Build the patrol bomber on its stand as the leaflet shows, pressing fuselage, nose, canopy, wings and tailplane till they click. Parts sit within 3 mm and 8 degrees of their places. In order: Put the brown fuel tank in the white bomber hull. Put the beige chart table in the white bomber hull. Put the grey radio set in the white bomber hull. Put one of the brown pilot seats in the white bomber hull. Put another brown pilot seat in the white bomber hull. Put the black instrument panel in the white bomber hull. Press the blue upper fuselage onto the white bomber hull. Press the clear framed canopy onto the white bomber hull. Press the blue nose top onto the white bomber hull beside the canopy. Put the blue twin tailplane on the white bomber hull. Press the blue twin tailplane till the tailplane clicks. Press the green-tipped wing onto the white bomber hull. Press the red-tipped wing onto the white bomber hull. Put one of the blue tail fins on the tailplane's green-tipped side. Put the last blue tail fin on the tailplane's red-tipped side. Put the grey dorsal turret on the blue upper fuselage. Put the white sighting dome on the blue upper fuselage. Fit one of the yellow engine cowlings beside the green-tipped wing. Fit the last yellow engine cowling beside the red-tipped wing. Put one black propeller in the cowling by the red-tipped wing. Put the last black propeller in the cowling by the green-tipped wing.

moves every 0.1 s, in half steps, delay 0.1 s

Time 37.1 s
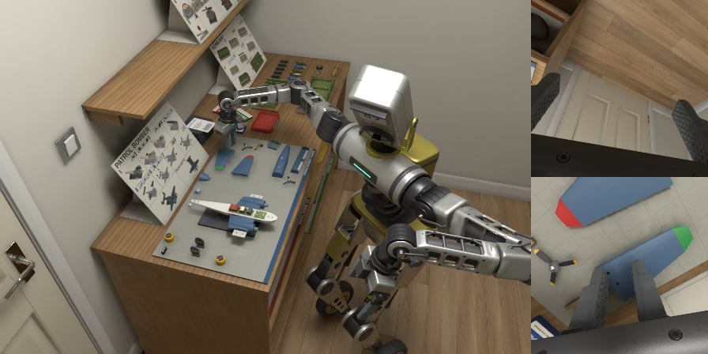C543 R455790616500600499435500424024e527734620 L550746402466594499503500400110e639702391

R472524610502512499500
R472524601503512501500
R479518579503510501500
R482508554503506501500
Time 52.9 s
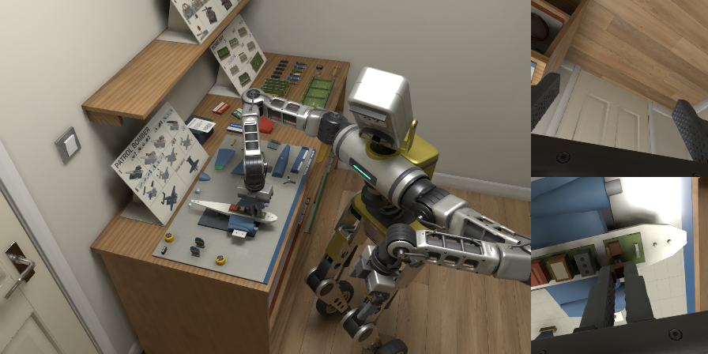C543 R484788513500600500595500470011e484720585 L549745402466594499503500400110e639702391

R501510502
R500508500
R500508500
R500508500
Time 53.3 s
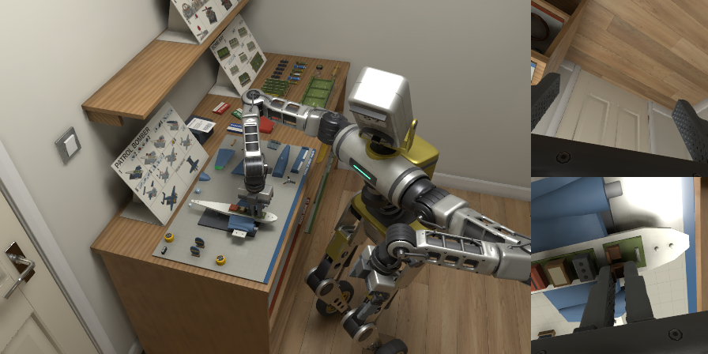C543 R484789514500600500595500470011e484721585 L549745402466594499503500400110e639702391

R500510500
R500510500
R500508500
hold
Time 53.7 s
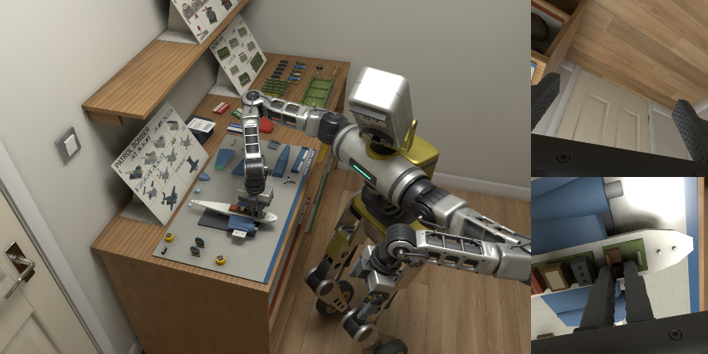C543 R484791514500600500595500470011e484722584 L549746402466594499503500400110e639702391

hold
R500500500
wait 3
R500500500500500500510
R500500500500500500506
hold
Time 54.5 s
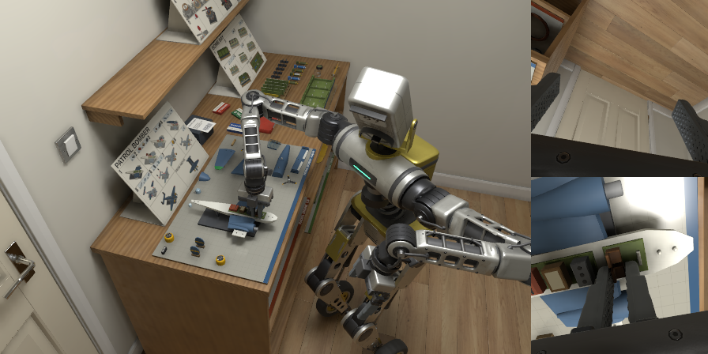C543 R484791514500600500595500470021e484722584 L549746402466594499503500400110e639702391

hold
hold
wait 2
R500486500
R496470500498504501500
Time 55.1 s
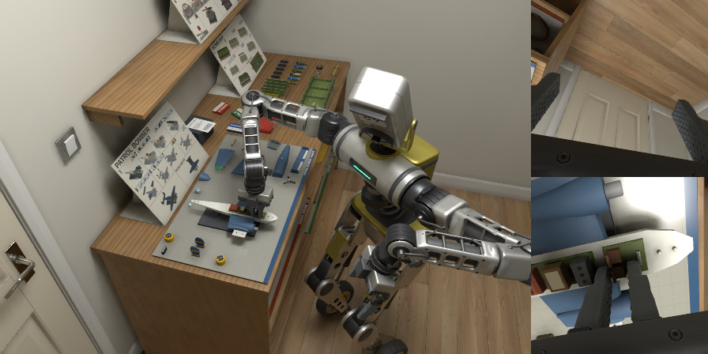C543 R484791514500600500595500470017e484722584 L549745402466594499503500400110e639702391

R472464500494522502500
R440468500491544505525
R408484501488568507500
R384496500487586511500
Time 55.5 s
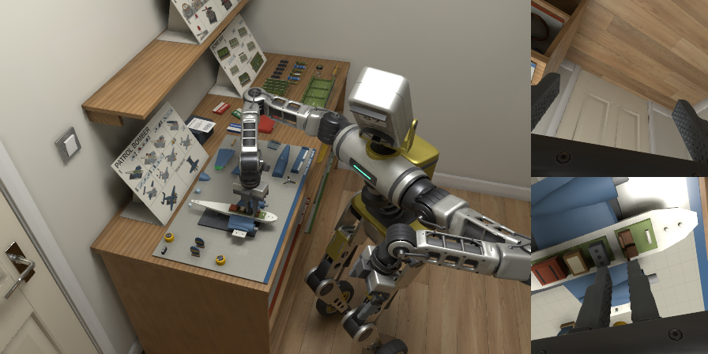C543 R478785514498600497589500454022e485720587 L550745402466594499503500400110e639702391

R372508502486594514500e495502491
R371518505489596517500e487502477
R374528506493594520500e481502462
R376538507495592521500
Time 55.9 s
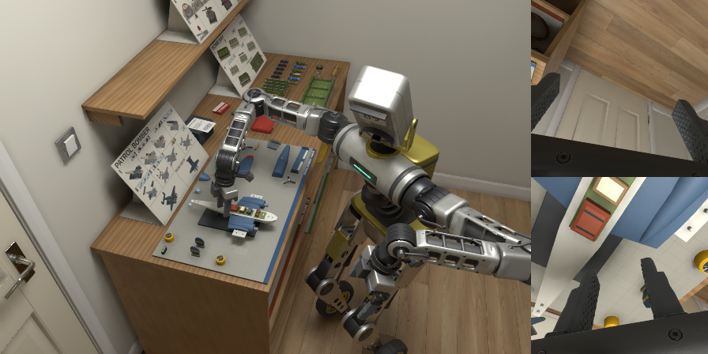C543 R452786514484599493540500409042e484721585 L549745402466594499503500400110e639702391

R383540507499586520500
R396540508502576516500
R423534506503558514500
R448524505502540512500
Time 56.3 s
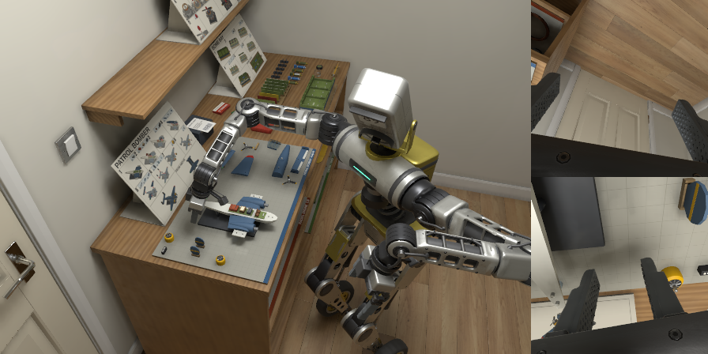C543 R427794516471596507478501403042e479724572 L549745402466594499503500400110e639703392

R475512503500520506500
R492504501501506502500
hold
hold
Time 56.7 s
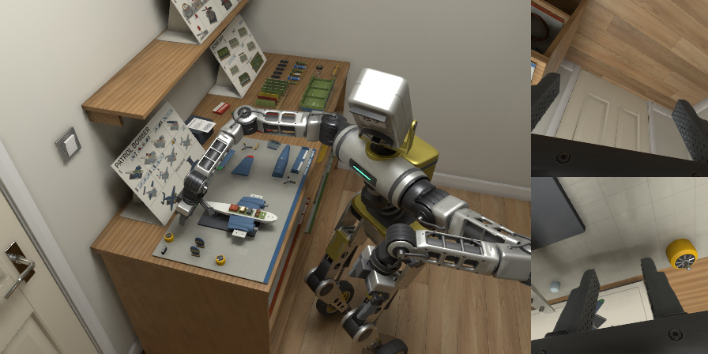C543 R420797517469594514459500409042e477726566 L549745402466594499503500400110e639703392

B500500501
B500500511
B500500528
R500500496 L502500499 B500500543
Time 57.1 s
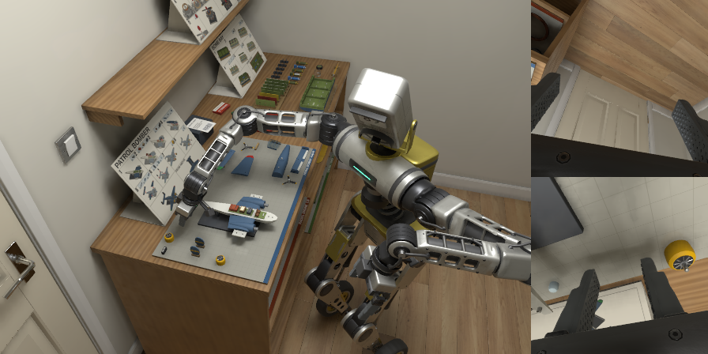C543 R420797515469594514461500408042e477726565 L551745402466594499504500400110e640703392

B500500547
R501500497 L502500499 B500500539
L500500500 B500500521
R499500503
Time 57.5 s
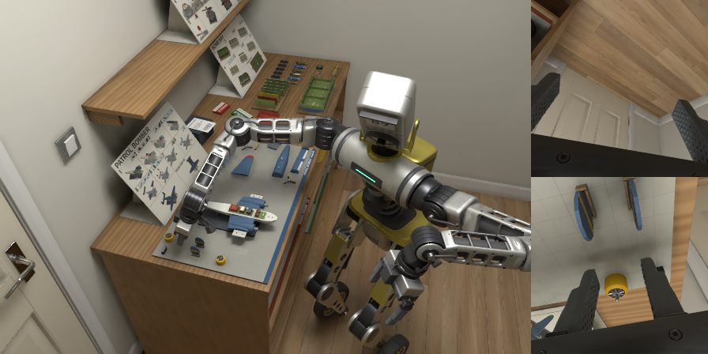C543 R420797495467594510472500404042e470726549 L564746398466594495515500401110e655703399

L496500501
R499500503 L498500501
hold
hold
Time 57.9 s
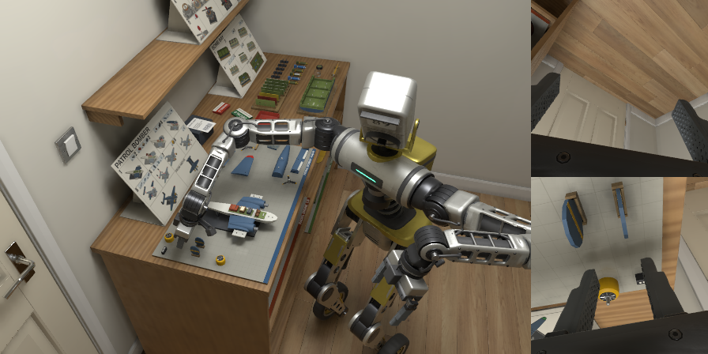C543 R420797492467594509474500404042e470726548 L566746397466594494517500402110e656702400

hold
R482498498
R462496495
R443498492
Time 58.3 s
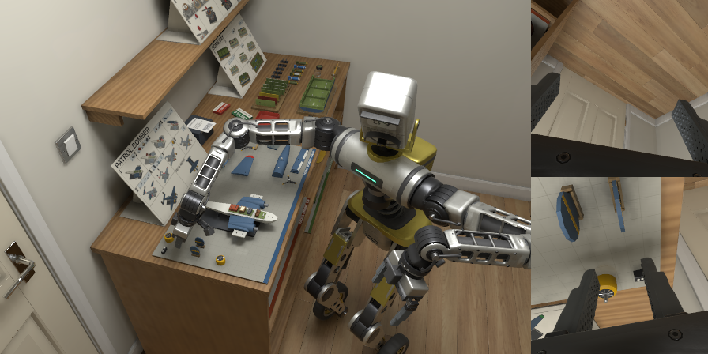C543 R418797492467594509473500404042e470726548 L566745397466594494517500402110e656703400

R432500492
R439502491
R455504494
R476502499
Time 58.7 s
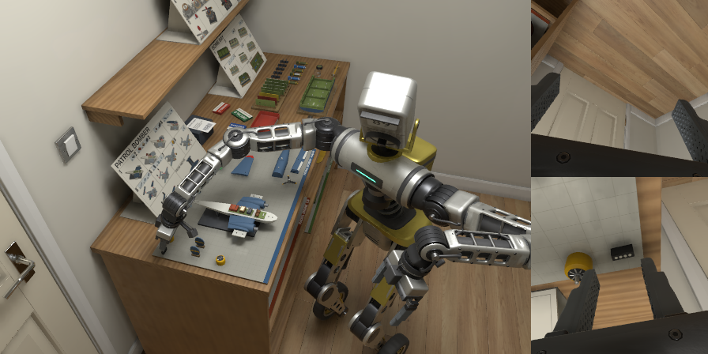C543 R405797490468594509473500404042e470728538 L566746397466594494517500402110e656703400

hold
hold
hold
R499522498
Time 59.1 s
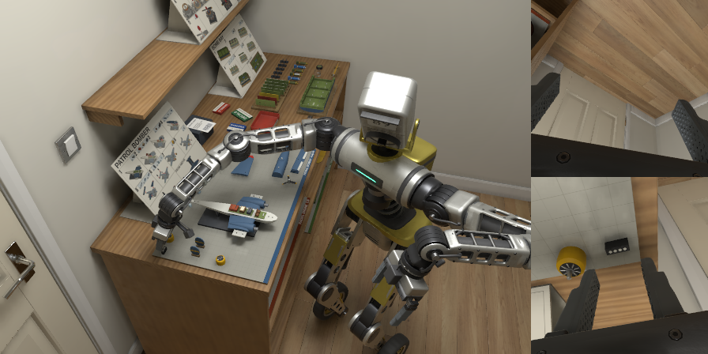C543 R403797490467594509474500404042e471730535 L566746397466594494517500402110e656703400

R499542498
R502548499
R500540500
R500524500
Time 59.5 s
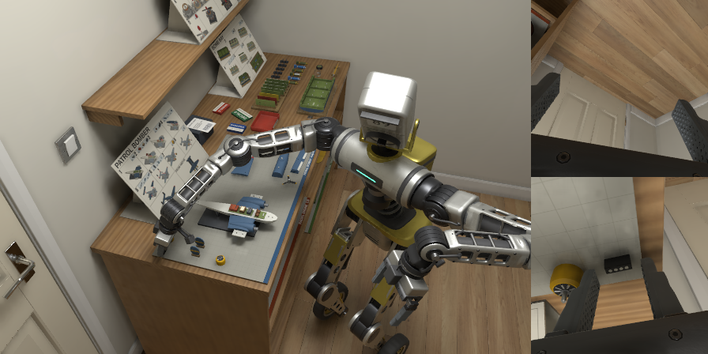C543 R403805490467594509474500404042e471733533 L566746397466594494517500402110e656703400

hold
hold
R501500502500500500460
R501500502500500500460
R500500500500500500460
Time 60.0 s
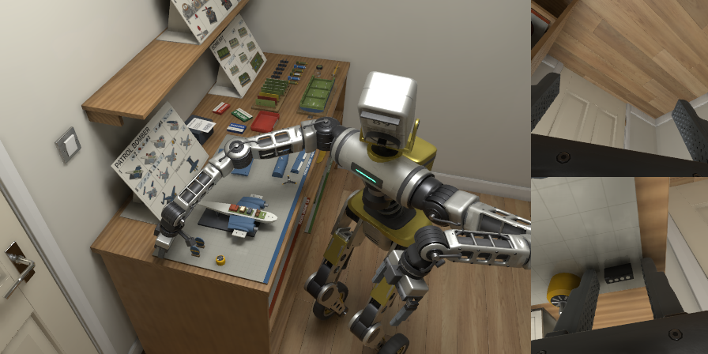C543 R403807490467594509474500404040e471735532 L566746397466594494517500402110e656703400

hold
R502496499
R505480502500504500500
R513462506500514500500
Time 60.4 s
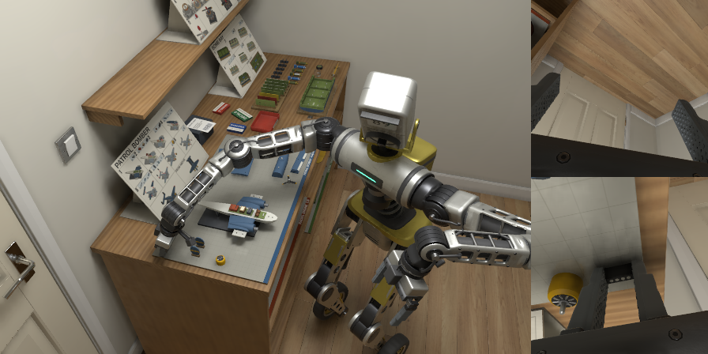C543 R404807490467594509473500404025e471735533 L566746397466594494517500402110e656703400

R541454516498544501500
R571456528500576500500
R590462534500594500500
R597464535501602497500
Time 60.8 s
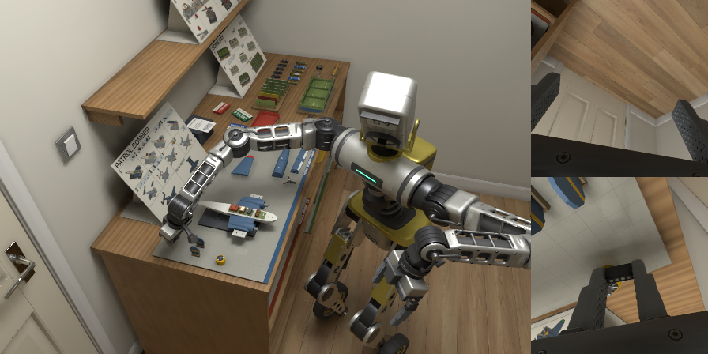C543 R414797494473594521438499422025e470728539 L566746397466594494517500402110e656703400

R600468536501604497500
R601472534501604497500e501484530 Le500500500
R602478531499604498500e501486536
R604480531499606498500
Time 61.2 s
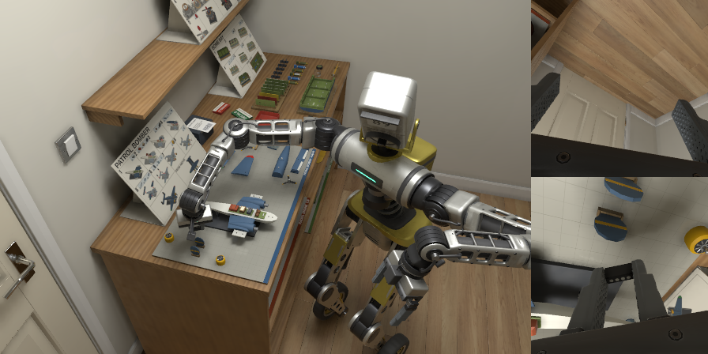C543 R436791501495594533401499487025e470724545 L566746397466594494517500402110e656703400

R603480529501606497500
R603480527501604497500
R602480525499604498500
R601482523499604498500
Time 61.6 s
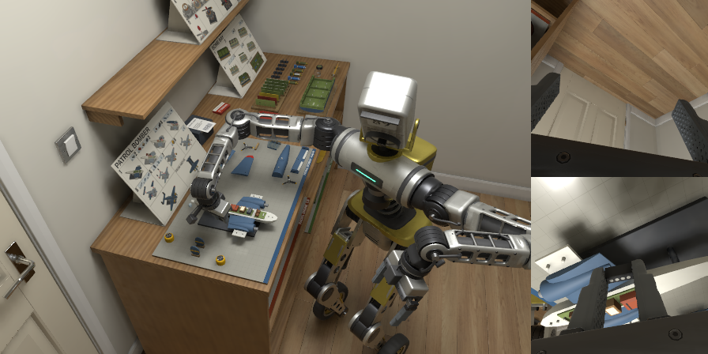C543 R458786507519594527420499560025e471723557 L566746397466594494517500402110e656703400

R599484522499604498500
R596486521499604496500
R591492519499600496500
R584498517499592496500
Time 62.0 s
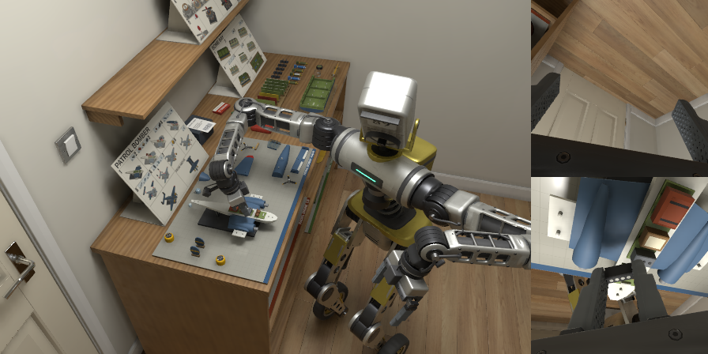C543 R478783512533594505484500599025e478724577 L566746397466594494517500402110e656703400

R563508512499570498500
R540518508499546498500
R519518504499522498500
R506514500
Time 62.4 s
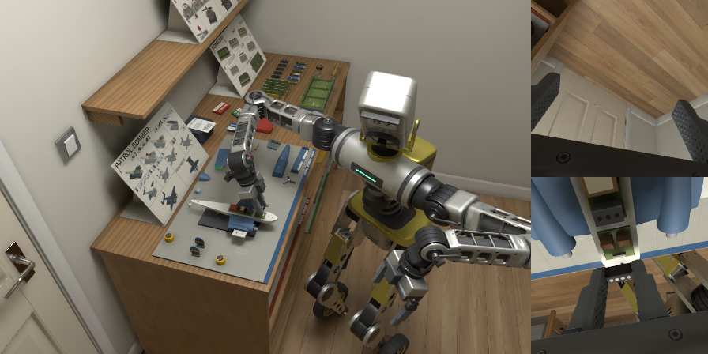C543 R490785515532594490529500596025e486726590 L566746397466594494517500402110e656703400

R500508500
R498504501
hold
hold
R500508500
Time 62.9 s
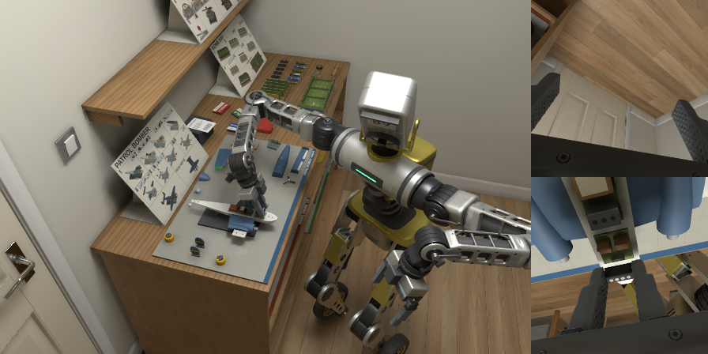C543 R490787515532594489530501595025e487726591 L566746397466594494517500402110e656703400

R502514499
R502512499
R500508500
R500508500
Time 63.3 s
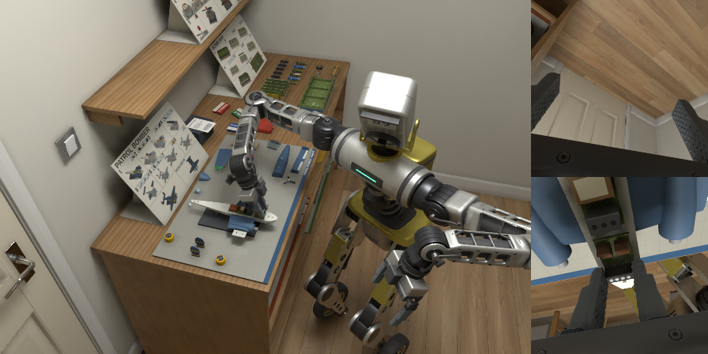C543 R491789515532594489530501595025e487727591 L566746397466594494517500402110e656703400

R500508500
R500510500
R500510500
hold
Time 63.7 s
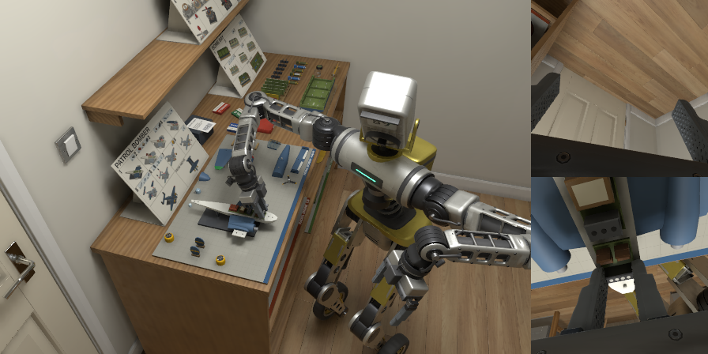C543 R490791515532594489530501595025e486727591 L566746397466594494517500402110e656703400

hold
hold
R500500500
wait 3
R500500500500500500510
R500500500500500500509
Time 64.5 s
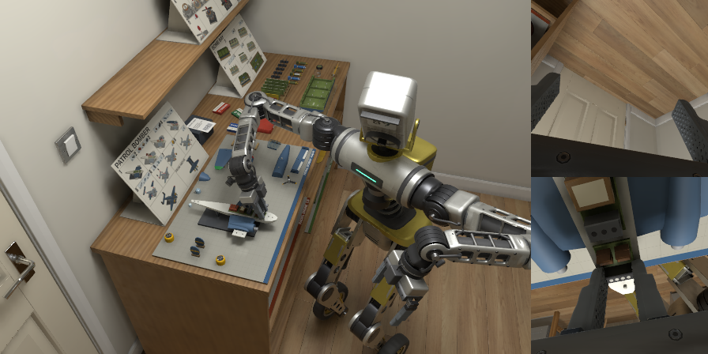C543 R490791515532594489530501595025e487727591 L566746397466594494517500402110e656703400

hold
hold
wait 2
R500488500
R499476503501504502500
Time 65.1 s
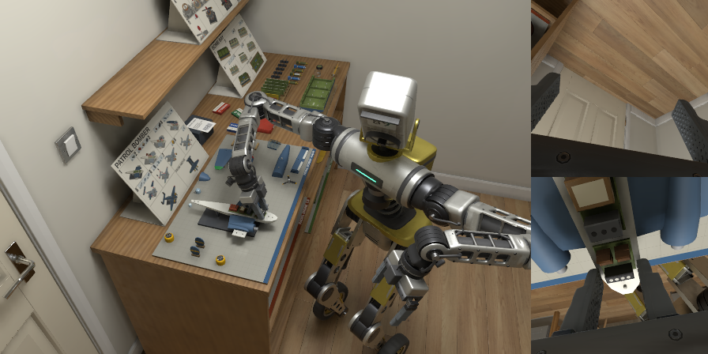C543 R490791515532594489530501595034e487727591 L566746397466594494517500402110e656703400

R495466519502516506500
R489466543505530509526
R479484574509552513500
R472504601511572517500
